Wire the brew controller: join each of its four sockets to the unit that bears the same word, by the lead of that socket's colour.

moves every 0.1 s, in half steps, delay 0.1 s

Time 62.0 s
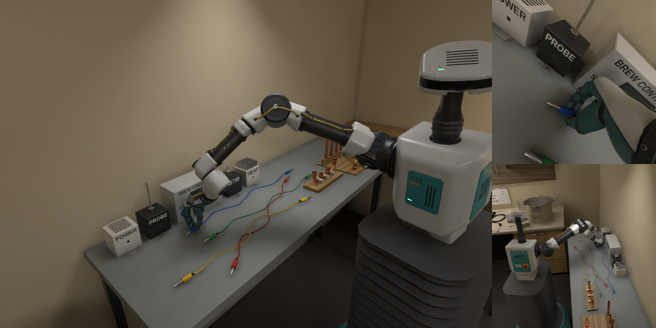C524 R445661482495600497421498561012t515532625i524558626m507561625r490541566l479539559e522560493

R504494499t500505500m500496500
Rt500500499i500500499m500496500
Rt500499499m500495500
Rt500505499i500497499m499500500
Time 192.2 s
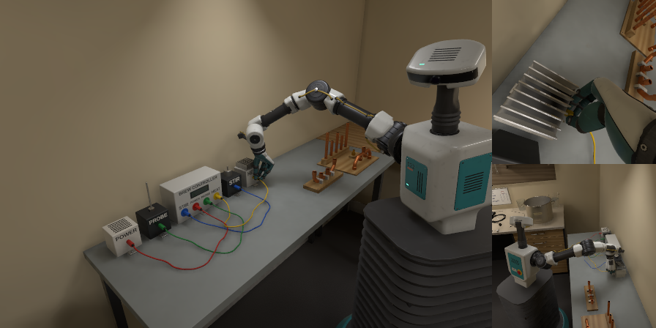C524 R507654564473595482570532563006t512532625i523554625m502552626r490543556l478542551e571560551

Rt504521492i499495497m503494495r500499502l500499501
R510494495t503501498i501511500m503510499r500498506l501499503
R512490493t502486499i501517500m502521500l501498507
R517474492504498499500t501483499i502521500m501519499r500499508l500499505
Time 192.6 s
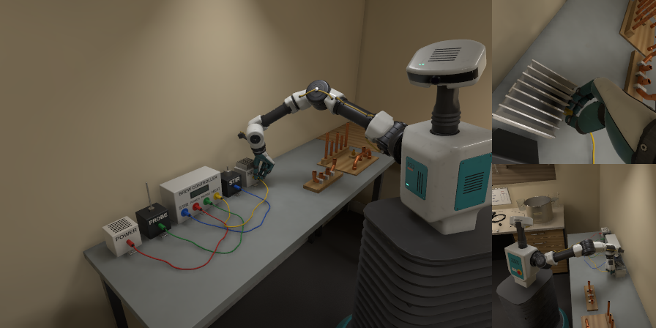C524 R507654563473595482570532563011t515532624i524559625m505557625r490541559l479541553e571560551

R522454488512496501500t500484500i499515500m501517500r500499505l500499503
R529434471526490503500t500494500r500499503l500500502
R538420455538484505500r500500501
R546418441543474504500r500500501l500500502
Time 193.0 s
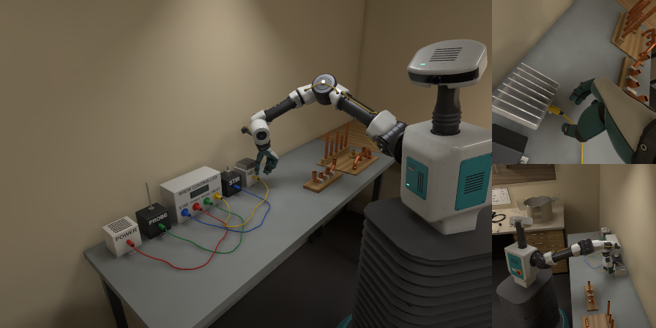C524 R512644560472596492566525570047t515515624i524577625m506577625r490540565l478539558e576555552

R554428435541466503500
R563446433535460500500
R567460434530458496500
R556480450521466493500
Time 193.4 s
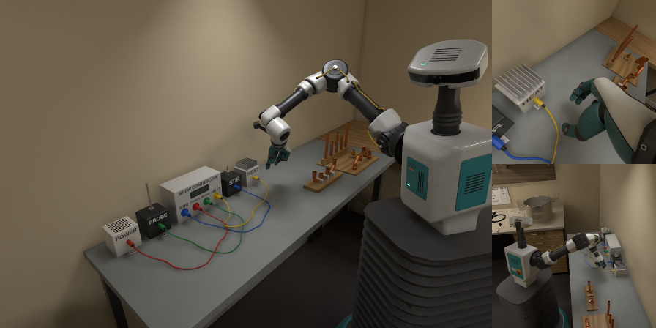C524 R523631548470595511546504589047t515516624i523578625m506578625r490540566l478539559e583542548

R536496469512476495500
R519504485505488497500
hold
hold
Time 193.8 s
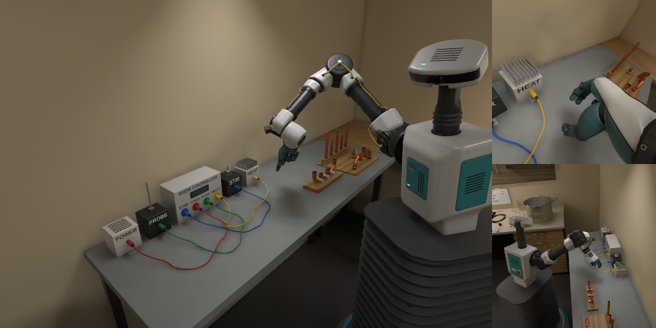C524 R529630542470594515532496594047t515516624i523578625m506578625r490540566l478539559e584537545

hold
R496496505498512501500t500501500
R492498514493526504500t500508500i500497500m500497500r500500499
R487510523490542507500t500501500i501500500m500500501r499500500
R485524531487550511500t501510498i500495499m500495499r500500499l501500499
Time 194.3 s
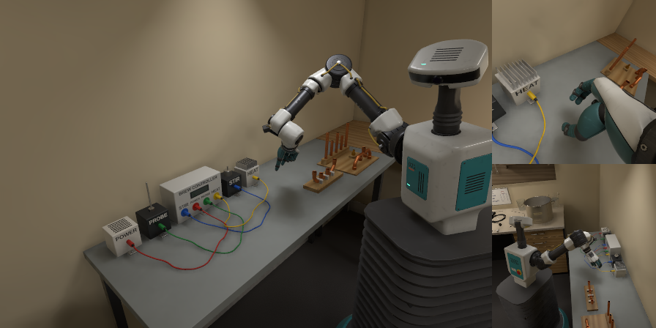C524 R528630544470594515541498591044t515518624i523577625m506577625r490540566l478539559e584538545

R481534536485556510500t500498500i500499500m500499500r500500501l501500501
R481538536485556510500
R483540537487556511500i500502501m500502501
R486538535486552513500m500501500
